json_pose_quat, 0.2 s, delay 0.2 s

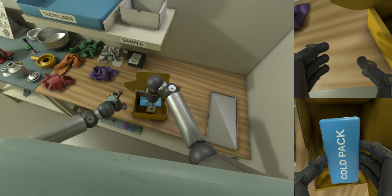R 529 45 121, 16 6 -98, 98 11 17, 54, tips 0 -37 145, 23 35 147, 0 35 146, -23 35 146. L 510 244 106, 64 4 -76, -36 -87 -34, 50, tips 0 35 145, 23 -33 147, 0 -33 146, -23 -32 146. Base. Head 8 59. Camera 122 12 839, 51 7 -86, 15 -99 0
{"right": {"position": [0.529, 0.045, 0.121], "rotation": [0.040, 0.664, 0.743, 0.079], "gripper": 0.054, "thumb": [0.000, -0.037, 0.145], "index": [0.023, 0.035, 0.147], "middle": [0.000, 0.035, 0.146], "ring": [-0.023, 0.035, 0.146]}, "left": {"position": [0.510, 0.244, 0.106], "rotation": [0.103, -0.910, 0.233, -0.328], "gripper": 0.050, "thumb": [0.000, 0.035, 0.145], "index": [0.023, -0.033, 0.147], "middle": [0.000, -0.033, 0.146], "ring": [-0.023, -0.032, 0.146]}, "base": [0.000, 0.000, 0.000], "head": [0.147, 1.028]}

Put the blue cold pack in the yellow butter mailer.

{"right": {"position": [0.529, 0.046, 0.101], "rotation": [0.027, 0.666, 0.745, 0.037], "gripper": 0.039, "thumb": [0.000, -0.027, 0.143], "index": [0.023, 0.030, 0.145], "middle": [0.000, 0.029, 0.146], "ring": [-0.023, 0.031, 0.146]}, "left": {"ring": [-0.023, -0.033, 0.146]}}
